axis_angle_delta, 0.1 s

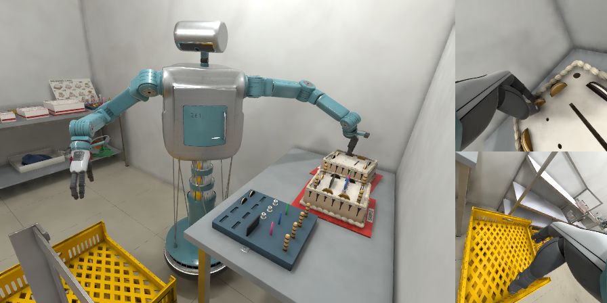R 325 -465 34, 0 0 -100, 100 0 0, 96, tips 15 -12 123, 21 106 124, 4 106 125. L 171 781 72, -2 2 -100, 60 -80 -3, 0, tips 16 -38 124, 16 -57 125, 6 -45 63. Base. Camera 1135 -107 506, -90 20 -38, 19 98 5

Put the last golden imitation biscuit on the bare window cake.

left position: 0.1 0.0 0.0; thumb: 0.0 0.1 0.0; index: 0.0 -0.1 0.0; middle: 0.0 0.0 0.0
base: 0.0 0.0 0.0
